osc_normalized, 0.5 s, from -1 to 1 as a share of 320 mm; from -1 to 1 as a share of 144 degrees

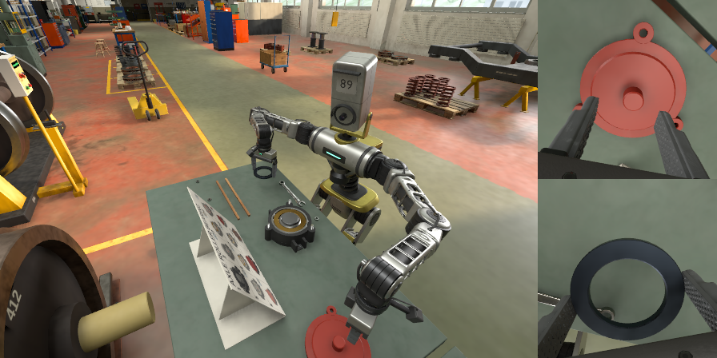R 276 -265 111, 0 -1 -100, 33 -94 1, 103. L 538 450 133, 0 -1 -100, 97 25 -1, 56. Base. Camera 888 539 774, -51 -64 -58, -78 62 0

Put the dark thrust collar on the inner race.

[0.133, 0.416, -0.003, -0.002, 0.000, 0.020, -0.76, 0.016, 0.038, 0.003, -0.003, 0.002, 0.030, -0.02, 0.000, 0.000, 0.000]
